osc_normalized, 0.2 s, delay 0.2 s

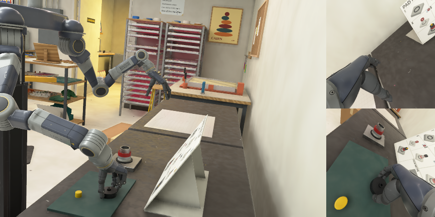R 528 -230 765, 0 0 -100, 25 97 0, 52, tips 15 11 125, 24 77 126, 6 78 126, -10 40 66, -22 39 60. L 482 436 1003, 0 0 -100, -100 0 0, 96, tips 15 12 123, 21 -106 124, 4 -106 125, -13 -107 122, -28 -104 102. Base. Camera 911 -1114 1286, -24 95 -21, 96 26 11

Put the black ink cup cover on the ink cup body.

[0.001, 0.001, 0.014, -0.002, -0.012, 0.042, 0.31, 0.001, 0.030, -0.014, -0.007, -0.036, -0.007, 0.000, -0.029, -0.008, 0.000, 0.003, -0.010, 0.000, 0.007, -0.010, 0.000, 0.000, 0.000, 0.000, 0.000, 0.000, -1.00, 0.000, 0.000, 0.000, 0.000, 0.000, 0.000, 0.000, 0.000, 0.000, 0.000, 0.000, 0.000, 0.000, 0.000, 0.000, 0.000, 0.000, 0.000]
